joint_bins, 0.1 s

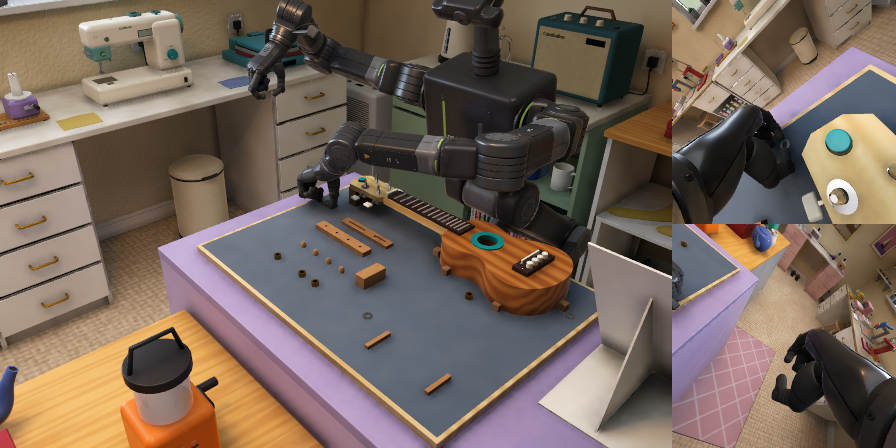R joints 121 81 -73 114 -92 92 -148, 424 -386 178, 0 0 -100, 100 0 0, 10, tips 18 29 107, 18 65 107, 6 44 74, -10 40 66, -22 39 59. L joints 108 15 -97 84 114 -52 -27, 486 -94 10, 0 -1 -100, 0 100 -1, 4, tips 18 -33 105, 18 -62 106, 6 -43 72, -10 -40 64, -21 -39 58. Torso joints 166. Base. Camera 1245 871 686, -55 -66 -51, -77 64 -1

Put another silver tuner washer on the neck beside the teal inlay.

128 128 128 128 128 128 128 28 128 128 128 128 128 128 128 128 128 128 128 128 128 128 128 128 128 128 128 128 128 128 0 128 128 128 128 128 128 128 128 127 128 128 127 128 128 128 128 128 128 128
